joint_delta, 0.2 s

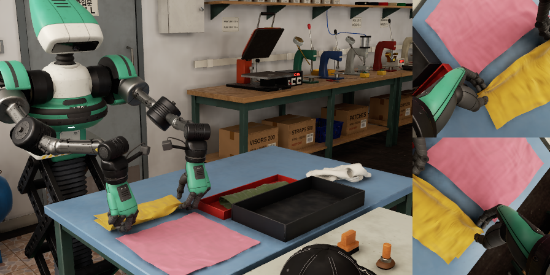R joints 71 6 -36 40 39 -97 12, 592 -127 34, -63 0 -77, 77 12 -63, 19, tips 15 30 124, 24 64 125, 6 64 125, -10 41 62, -21 39 58. L joints 73 5 -45 39 47 -94 18, 592 93 34, -63 -2 -78, -78 10 62, 18, tips 15 -31 124, 24 -64 125, 6 -64 125, -10 -40 64, -21 -40 56. Torso joints 247. Base. Camera 1678 -725 555, -74 63 -23, 65 76 -1

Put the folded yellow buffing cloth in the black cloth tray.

R499505501514499501502505t500498500i500501500m500501500r500500502l500500502 L506499502495500501496505t500502500i500498500m500499500r500500502l500500502 B500500500
